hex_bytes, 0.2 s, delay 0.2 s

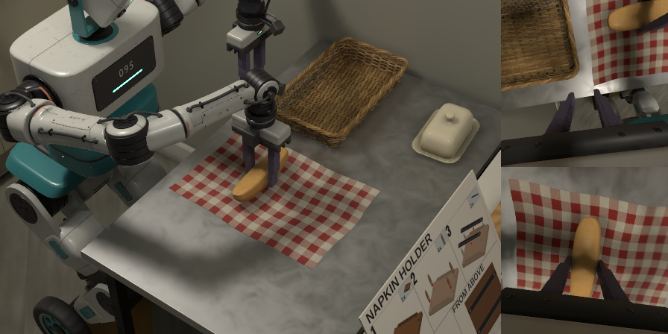R 6 1322 1353, 0 100 0, 79 0 -61, 54. L -14 1234 1590, 0 100 0, -61 0 -79, 42. Base. Camera 1355, -1 69 72, 100 1 0

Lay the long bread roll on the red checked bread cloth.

8007FF7ED8008008004EF800800800800800800AC0800800800
